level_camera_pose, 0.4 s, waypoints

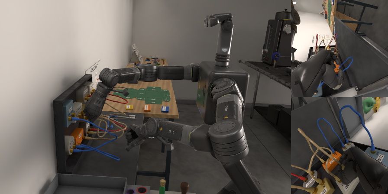R -239 473 1164, -47 72 51, -10 53 -84, 0, tips 17 37 105, 19 54 108, 7 45 63, -10 43 56, -22 42 50. L -61 540 1014, -72 70 2, -3 0 -100, 10, tips 17 -29 106, 18 -65 108, 7 -44 74, -10 -40 66, -21 -39 60. Base. Camera 1513, 1 29 96, 100 -4 0
R440618541453572551490553416000t500500500i500500500m500500500r500500500l500500500 L485635503428570502497500400010t500500500i500500500m500500500r500500500l500500500 B500500500

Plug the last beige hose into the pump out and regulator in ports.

R438619541t502514492i503486492m500500501l501500500 Lr500501500l501500500
